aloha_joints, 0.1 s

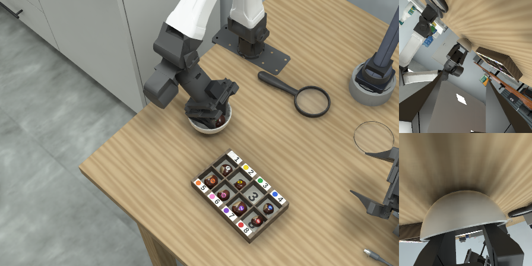R joints -3 3 127 59 52 -99, 291 -239 23, -10 62 -78, -99 -8 6, 42. L joints 11 -13 141 16 20 -22, 274 103 117, 3 -96 -27, 86 16 -48, 75. Camera 819 168 1093, -38 -34 -86, -60 80 -4
[0.184, -0.230, 2.457, 0.275, 0.349, -0.379, 1.00, -0.044, 0.049, 2.224, 1.031, 0.907, -1.734, 0.56]

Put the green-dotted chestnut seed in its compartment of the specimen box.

[0.184, -0.230, 2.457, 0.275, 0.349, -0.379, 1.00, -0.045, 0.047, 2.227, 1.026, 0.904, -1.732, 0.56]
